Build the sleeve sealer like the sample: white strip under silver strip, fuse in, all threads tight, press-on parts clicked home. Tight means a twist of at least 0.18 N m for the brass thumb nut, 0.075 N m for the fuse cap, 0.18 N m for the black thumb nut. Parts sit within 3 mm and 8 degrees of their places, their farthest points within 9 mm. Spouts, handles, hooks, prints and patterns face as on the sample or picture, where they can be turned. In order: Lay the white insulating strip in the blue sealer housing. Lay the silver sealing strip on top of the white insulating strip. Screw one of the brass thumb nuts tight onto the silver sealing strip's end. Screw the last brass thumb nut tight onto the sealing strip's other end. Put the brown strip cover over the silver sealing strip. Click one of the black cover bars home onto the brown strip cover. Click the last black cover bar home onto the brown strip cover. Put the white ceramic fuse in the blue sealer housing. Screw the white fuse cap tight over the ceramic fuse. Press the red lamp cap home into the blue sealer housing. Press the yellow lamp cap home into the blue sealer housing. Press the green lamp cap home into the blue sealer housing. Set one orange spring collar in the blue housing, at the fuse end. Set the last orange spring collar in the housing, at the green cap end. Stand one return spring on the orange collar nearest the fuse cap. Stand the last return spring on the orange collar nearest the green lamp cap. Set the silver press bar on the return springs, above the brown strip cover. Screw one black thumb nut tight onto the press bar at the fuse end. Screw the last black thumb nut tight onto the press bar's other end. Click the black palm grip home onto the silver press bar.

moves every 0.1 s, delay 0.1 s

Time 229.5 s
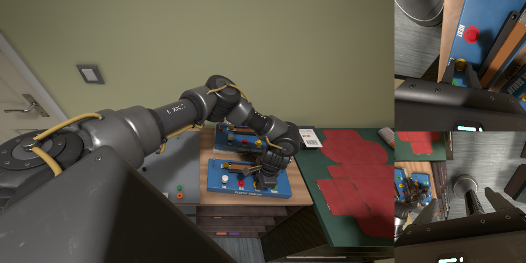C549 R605560245500600500523500403110e620486184 L561672327499600500500500600026e512573345 E540549

L500491500
hold
L500500500
L500500500500500499474
hold
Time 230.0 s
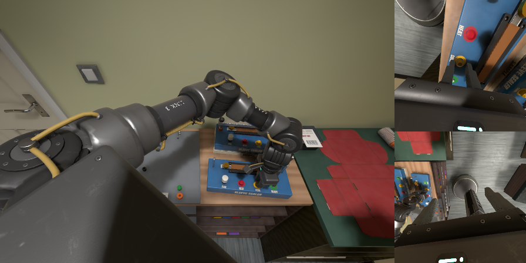C549 R605560245500600500523500403110e620486184 L562669327500600500500500600026e511572346 E540549

hold
hold
hold
hold
L500501500
L500503500
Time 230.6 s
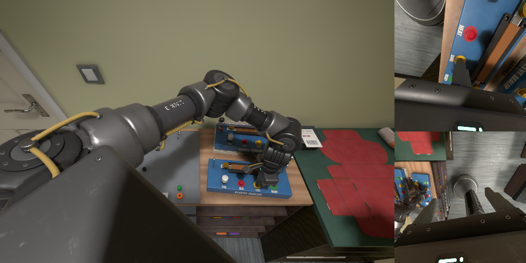C549 R605560245500600500523500403110e620486184 L562669327500600500500500600000e511572346 E540549

L500504500
L499505500
L500505500
L500506500
L500509500
